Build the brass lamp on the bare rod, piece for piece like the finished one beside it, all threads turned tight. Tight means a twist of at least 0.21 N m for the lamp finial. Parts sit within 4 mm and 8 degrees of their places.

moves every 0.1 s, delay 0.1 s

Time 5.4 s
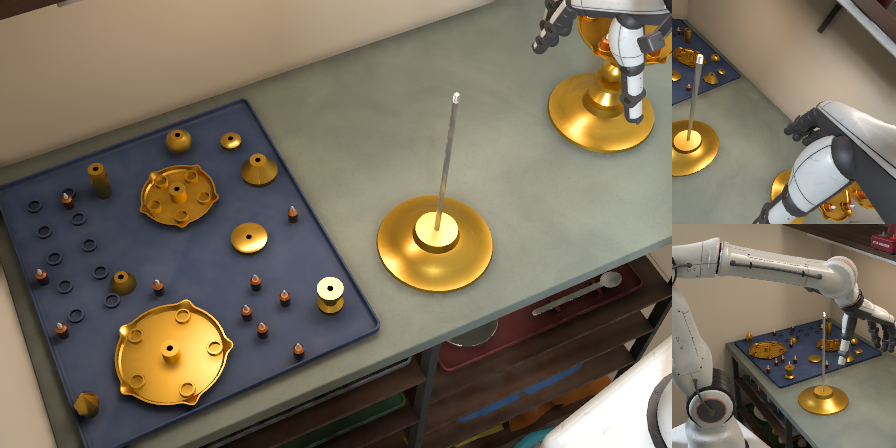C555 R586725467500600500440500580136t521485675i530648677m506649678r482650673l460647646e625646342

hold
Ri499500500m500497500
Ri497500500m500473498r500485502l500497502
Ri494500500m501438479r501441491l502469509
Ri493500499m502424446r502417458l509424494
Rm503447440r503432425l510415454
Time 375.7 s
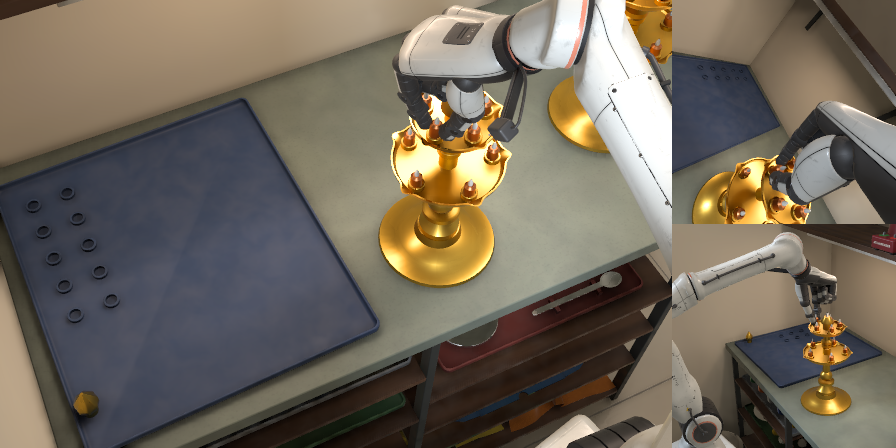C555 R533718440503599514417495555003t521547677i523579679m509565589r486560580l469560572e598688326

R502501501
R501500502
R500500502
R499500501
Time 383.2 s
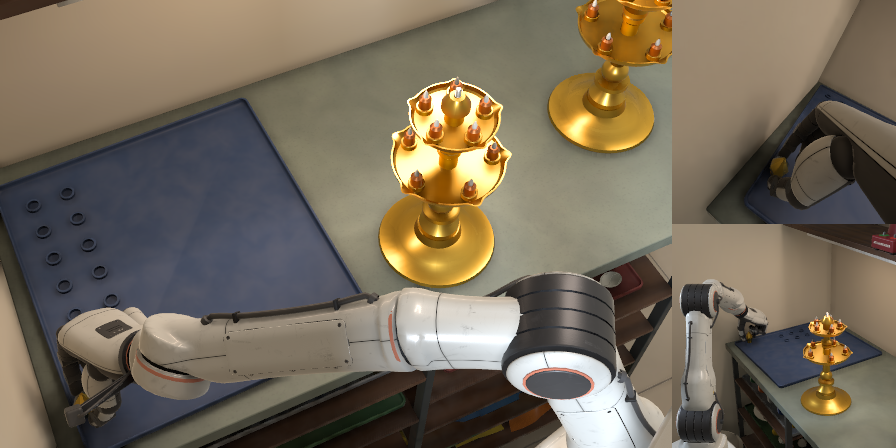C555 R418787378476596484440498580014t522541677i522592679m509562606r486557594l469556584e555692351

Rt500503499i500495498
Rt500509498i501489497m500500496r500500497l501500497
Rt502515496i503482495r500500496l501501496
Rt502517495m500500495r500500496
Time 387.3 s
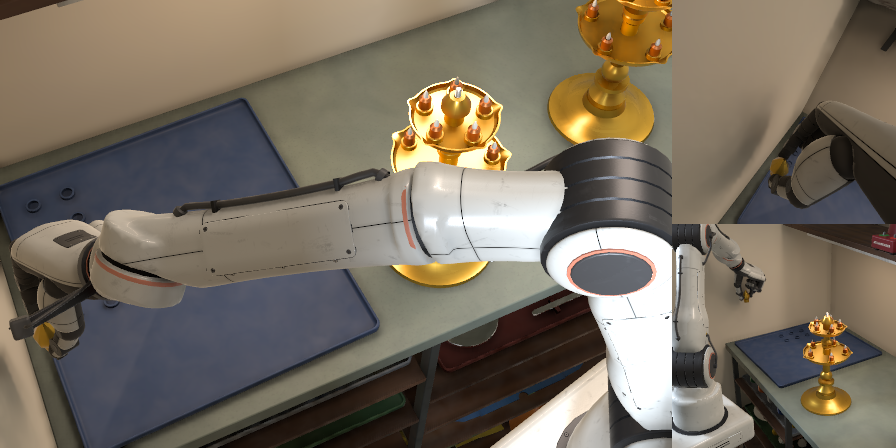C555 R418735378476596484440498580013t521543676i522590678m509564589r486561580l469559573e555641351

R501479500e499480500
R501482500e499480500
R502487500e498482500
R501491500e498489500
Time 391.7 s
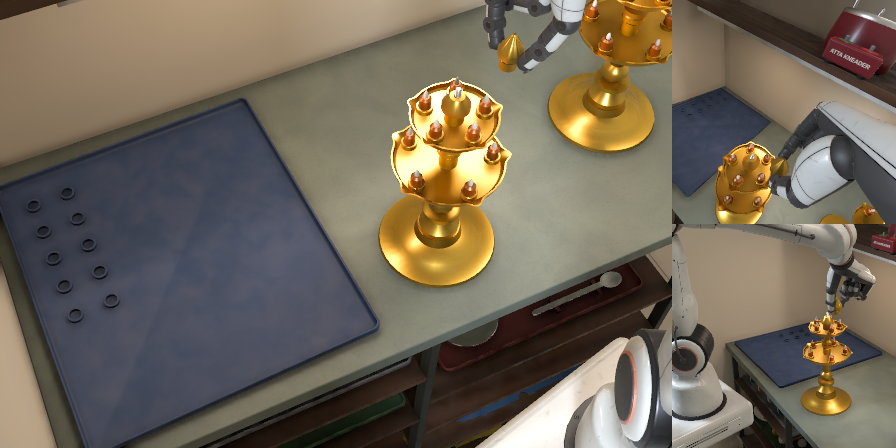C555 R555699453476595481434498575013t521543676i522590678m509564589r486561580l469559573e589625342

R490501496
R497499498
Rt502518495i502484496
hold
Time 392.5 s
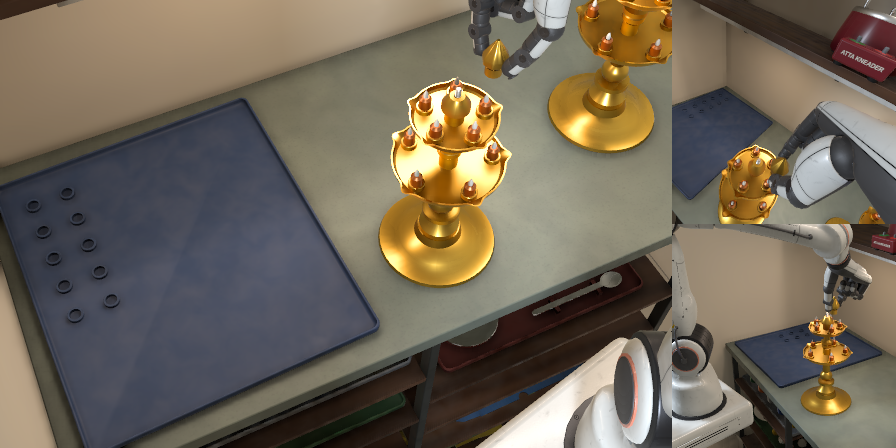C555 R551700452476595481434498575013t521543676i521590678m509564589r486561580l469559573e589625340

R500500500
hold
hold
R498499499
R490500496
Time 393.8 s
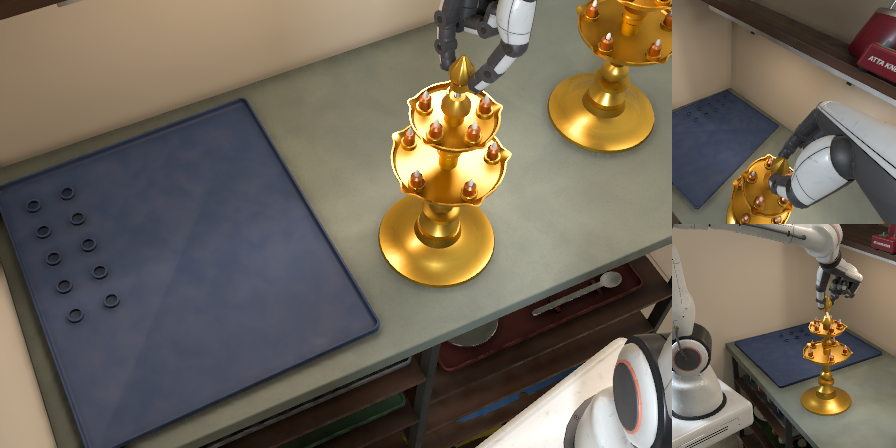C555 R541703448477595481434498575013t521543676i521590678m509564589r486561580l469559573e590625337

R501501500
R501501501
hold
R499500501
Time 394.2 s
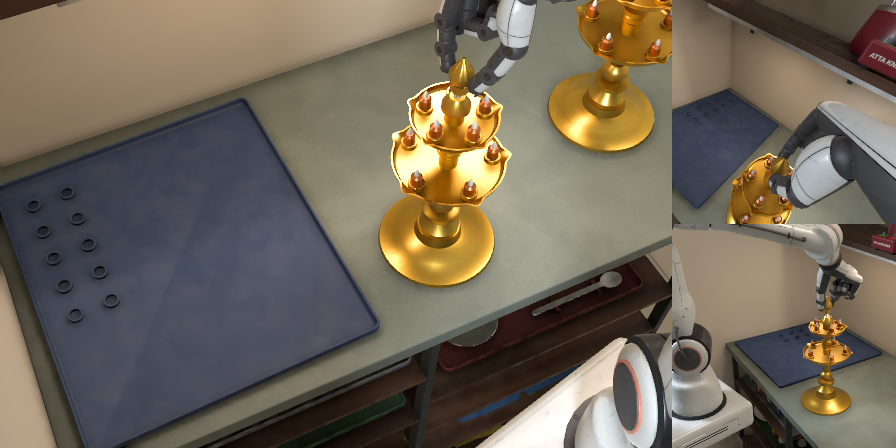C555 R541704448476595481434498575013t521543676i521590678m509564589r486561580l469559573e590625337

hold
R499500499
R500500498
hold
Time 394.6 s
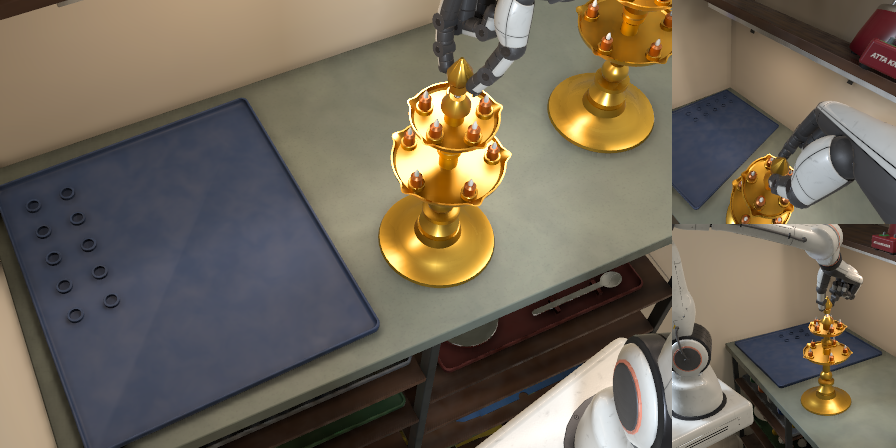C555 R540704448477595481434498575012t521543676i521590678m509564589r486561580l469559573e590625337

R501501499
hold
R501502500
hold
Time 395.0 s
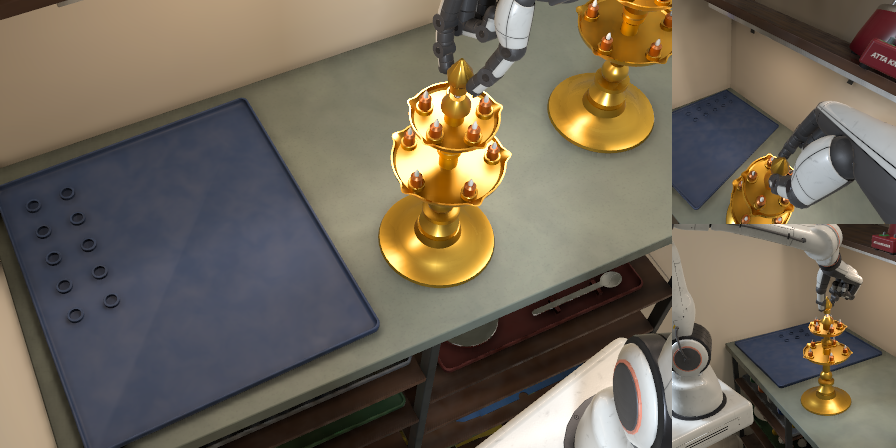C555 R541704448476595482434498575012t521544676i521591678m509564589r486561580l469559573e590625337

hold
hold
R500501499
R500503499
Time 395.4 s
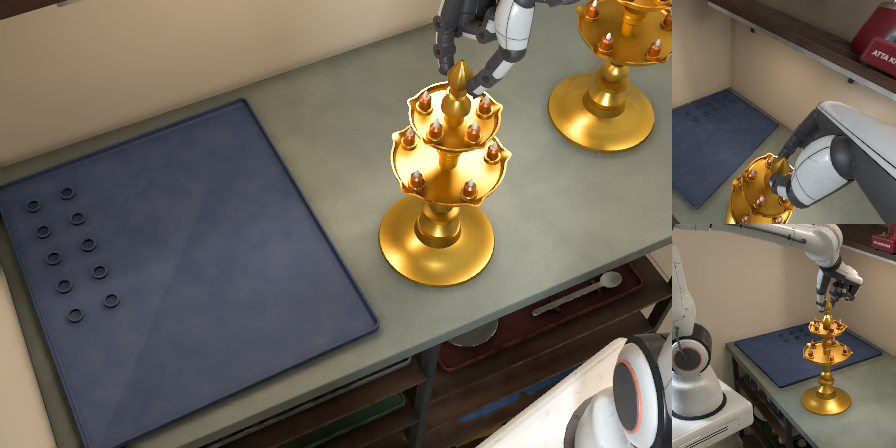C555 R541705448476595481434498575012t521544676i521591678m509564589r486561580l469559573e590625338

hold
R501501500500501500500
R501499499500508500500
R501499498500516500500
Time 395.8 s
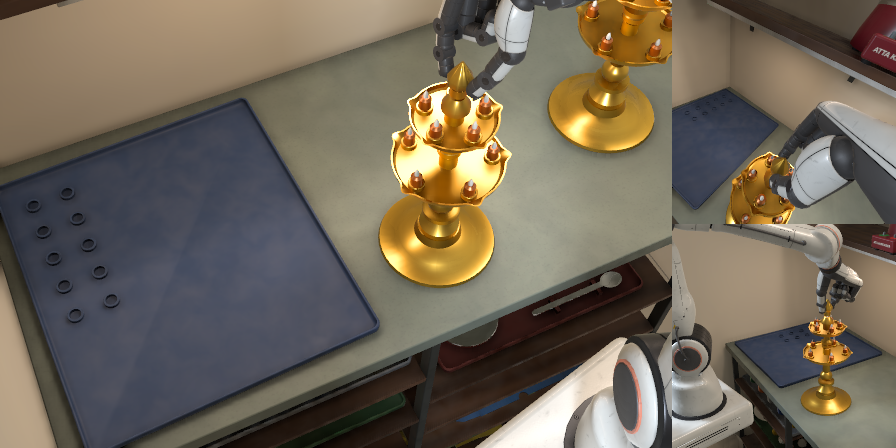C555 R541706448475595483440498580012t520544676i521591678m509564589r486561580l469559573e590625336

R501499497501521500500
R501499497501524500500
R501499497500524500500t505517495
R501499497500522499500
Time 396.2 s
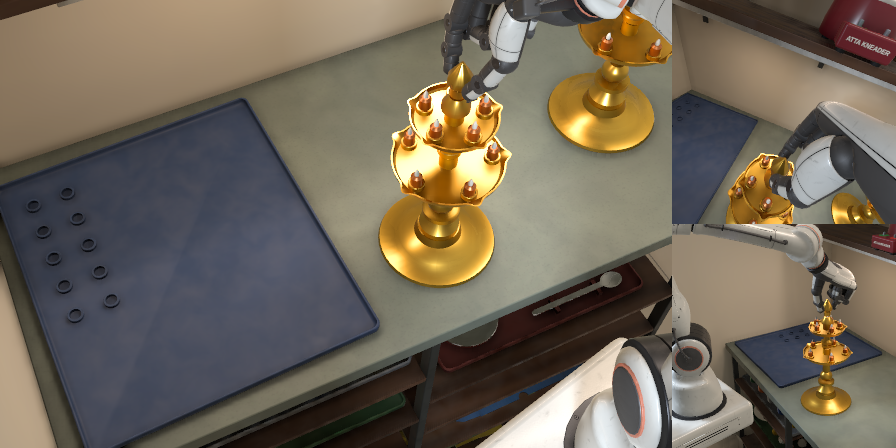C555 R541706448471595492467498594012t520544676i521591679m509564589r486561580l469559573e594628324

R501499498500520499500
R500499497500519500500
R500499497500518500500
R500499497500518499500
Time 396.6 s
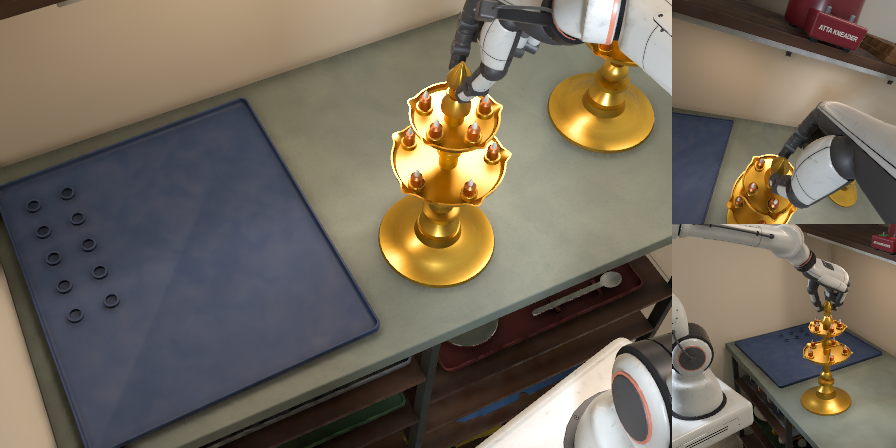C555 R541706448469595501496498600012t521544676i521591679m509564589r486561580l469559573e599630318

R500499497500519499500
R500499497500519499500
R499499497499519500500
R499500497499522500500
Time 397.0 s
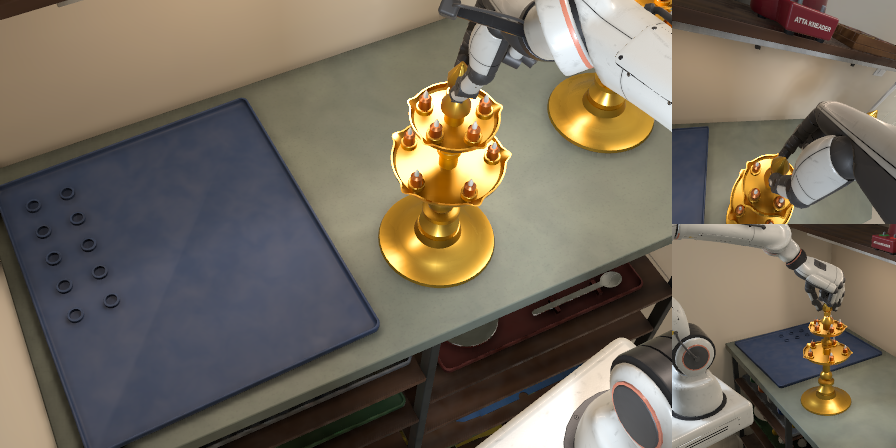C555 R541706448471595510525498597012t521545676i521592679m509564589r486561580l469559573e605631318

R499500497499525499500t503515496
R499499497499527499500
R499499497499529500500
R499499498499530500500
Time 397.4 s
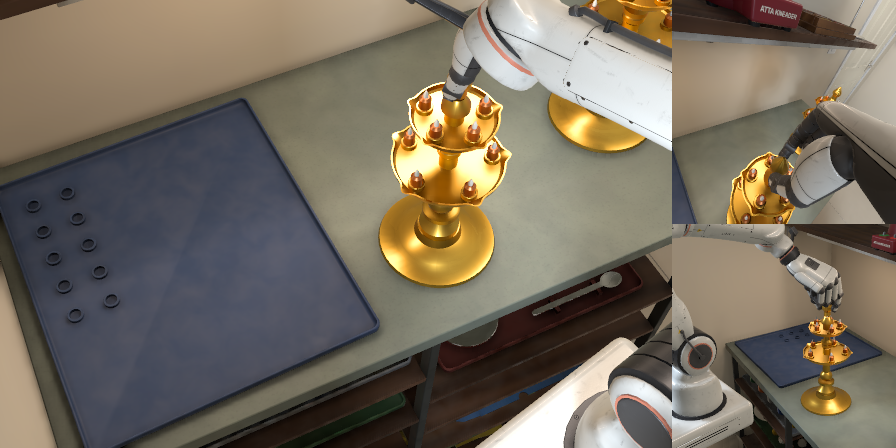C555 R541706447478595522566498575012t522544676i521591679m509564589r486561580l469559573e606628328

R499499498499530499500t501515495i503481494
R498499498498529499500
R498499498498529500500
R499499498499527500500
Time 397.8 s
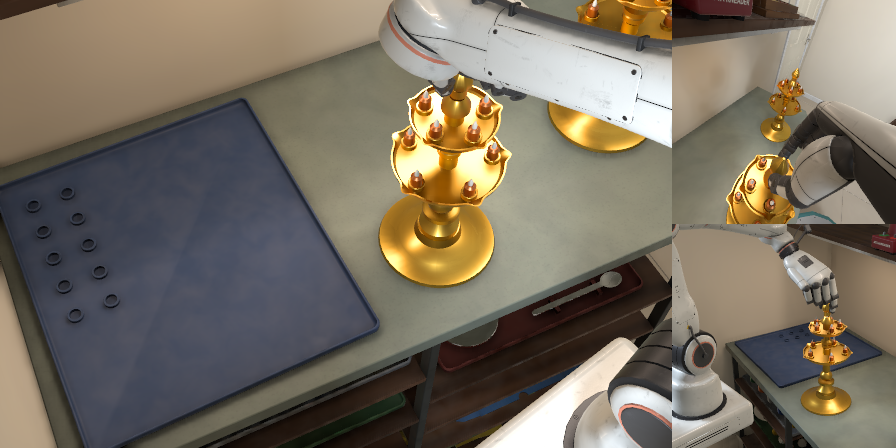C555 R541706447490595529592498539013t522543676i522590678m509564589r486561580l469559573e595625342

R499499498499523500500
R499499498499516500500
hold
R501499498499501500500
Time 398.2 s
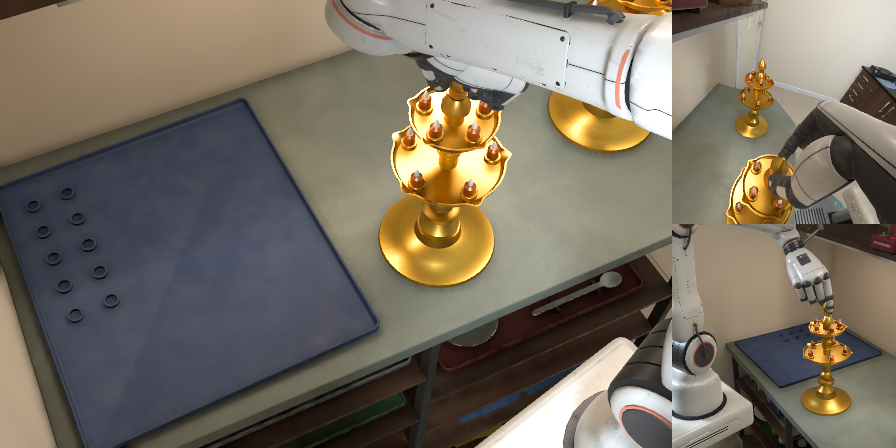C555 R540706447496595530598498520012t522543676i522590678m509564589r486561580l469559573e587625349

hold
hold
R501499498500500500500t500509498i501490498
Rt500501500i500499500
Rt500499500i500501500
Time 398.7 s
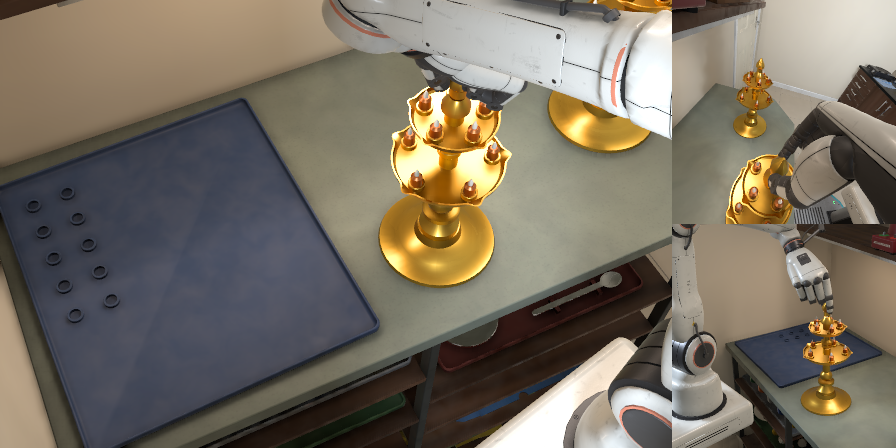C555 R540706447496595530598498520014t522542676i521591679m509564589r486561580l469559573e587625349

Rt500499500i500501500
Rt500498500i500501500
Rt500497500i500502500
Rt499493500i500507499m500500503r500499502l501498503
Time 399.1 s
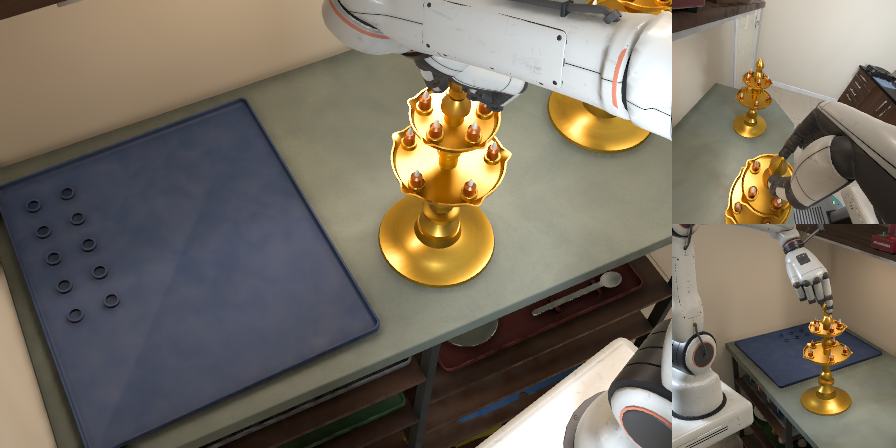C555 R540706447496595530598498520017t522540676i521593679m509564589r486561580l469559573e587625349

Rm500498510r500500505l500499505
Rm500500510r500498506l500499504
Ri500501500m499500509r500495507l501498507
Rm499501505r500496506
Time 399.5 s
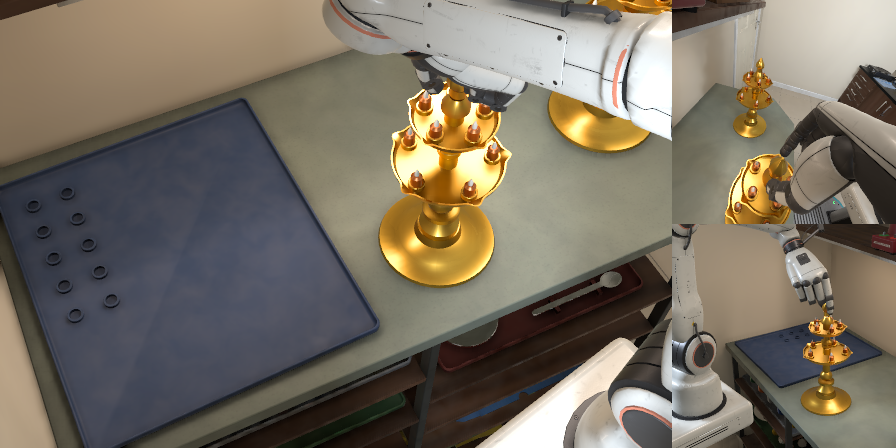C555 R540706447496595530598498520026t522534676i522600678m509563599r486558587l469557578e587625349

Rr500498505l501499506
Rm500500503r500500503l500500503
Rr500500502
Rr500501502
R501499500499494501500m500499502
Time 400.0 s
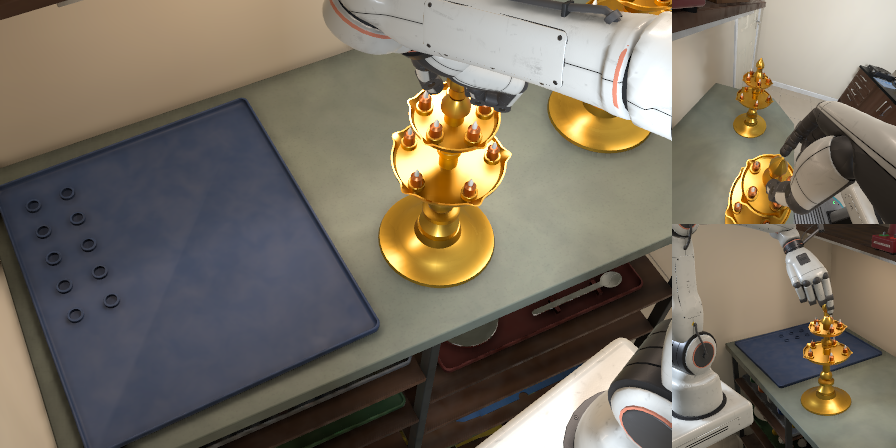C555 R540706447496595530598498521026t521534676i522600678m509563603r486556592l469556584e587625349

R502499502497480501500
R504498502496467502500
R504498502495458502500
R503498502496455502500
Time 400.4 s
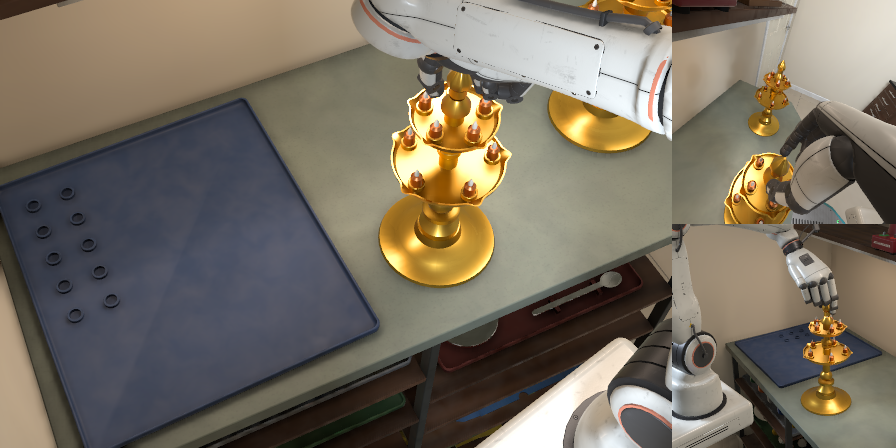C555 R541706447483597518579502561025t521534676i522600678m509562605r486557593l470556584e598625338

R502498503497461501500
R501497503498467500500
R501498503498469500500
R501498502498471500500
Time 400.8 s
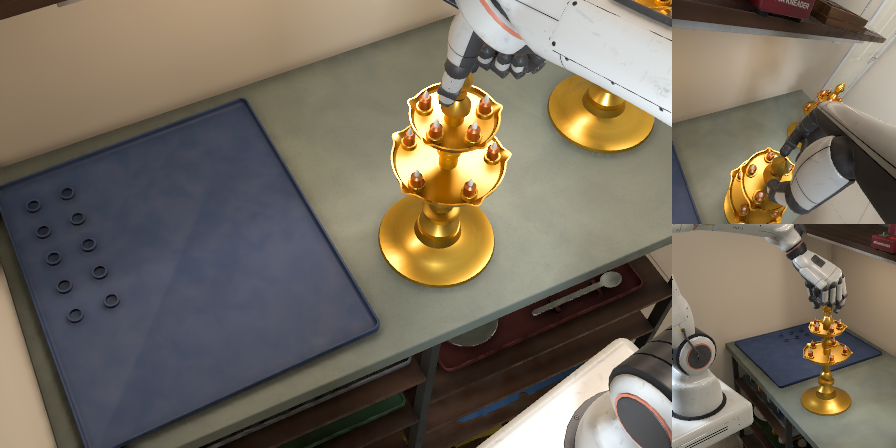C555 R540706448478597503542507591025t521534676i522600678m509562605r486557593l470556584e602628327

R501498502498473499500
R500498503499474499500
R500499503499475499500
R500498503498474499500
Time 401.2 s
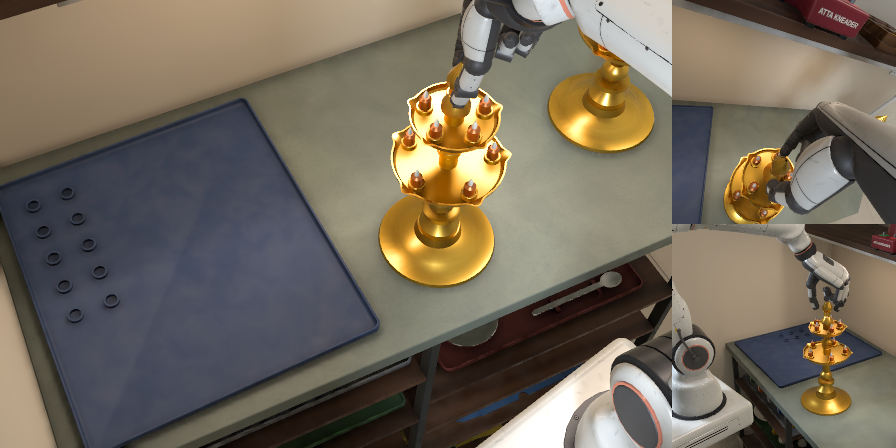C555 R541706448482598489497511599025t521534676i522600678m509562605r486557593l470556584e598627327

R499498502498473499500
R499499502499473499500
R499500501498473498500
R498500501498470497500
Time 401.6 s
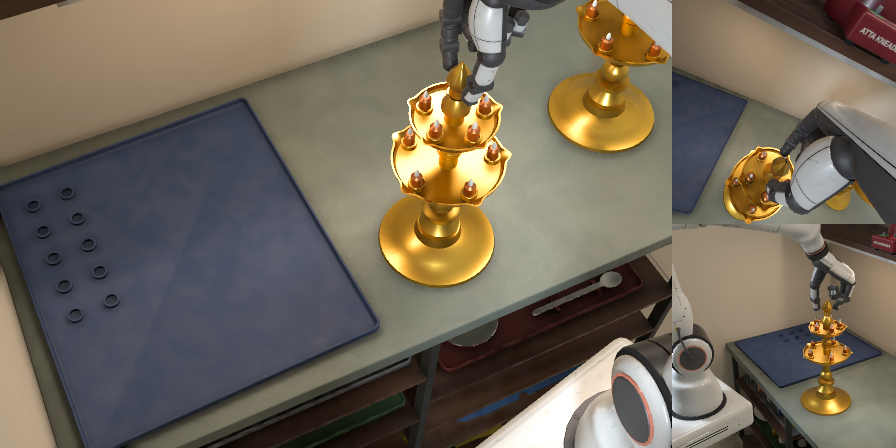C555 R541705448490598481462514591025t521534676i522600678m509562605r486557593l470556584e593625334

R497500501499467497500
R497499501499465497500
R498499500499462496500
R497500499499459495500
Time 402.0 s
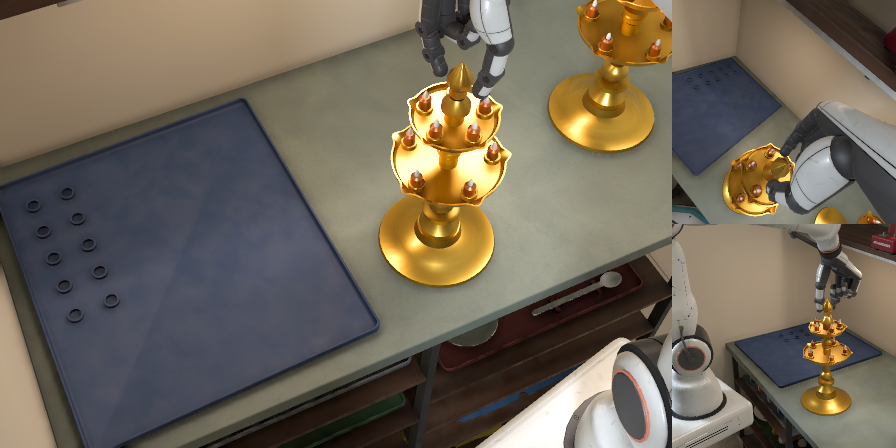C555 R540705448507598479423518561025t521534676i522600678m509562605r486557593l470556584e589625347

R497500498500456495500
R498500497501453495500
R498500496502451495500
R499500495503450495500
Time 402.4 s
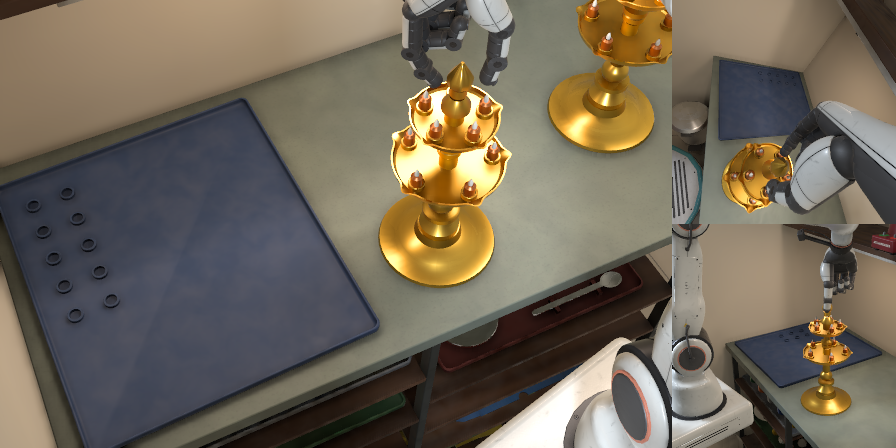C555 R540705448526597497404525489025t521534676i522600678m509562605r486557593l470556584e585626360

R500499494503449496500
R501499494504450497500
R502500495504454498500
R503500496503461498500
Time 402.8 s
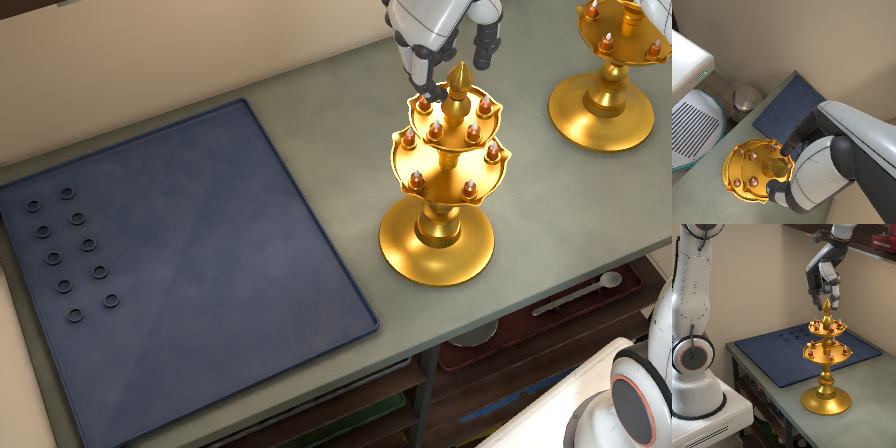C555 R540705447522595524437532429025t521534676i522600678m509562605r486557593l470556584e582626364

R503500498502475498500
R502499499500490499500
R501499499
hold
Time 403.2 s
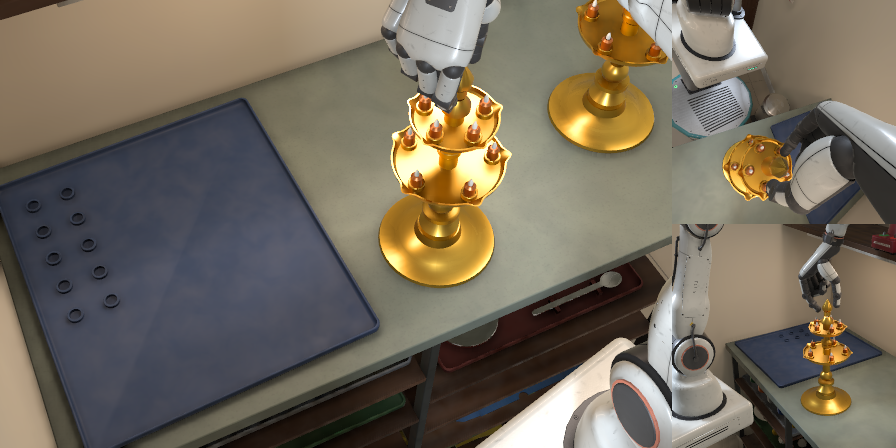C555 R540705447516594530455534417025t521534676i522600678m509562605r486557593l470556584e582627364

hold
hold
Rt500502500i500497500
Rt500504500i500496500
Ri500496500
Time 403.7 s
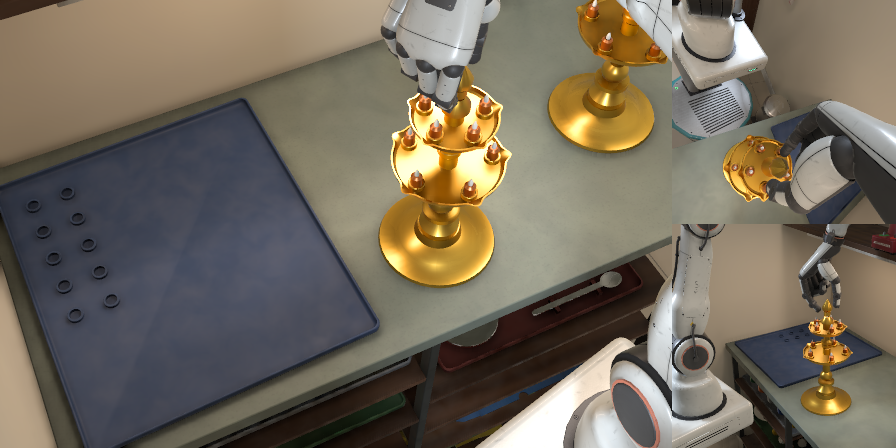C555 R540705447516594529455534417022t522536676i522598678m509562605r486557593l470556584e581627364

Rt500503500i500496500
Rt500503500i500496500
Ri499496500
Rt499503500i499495500
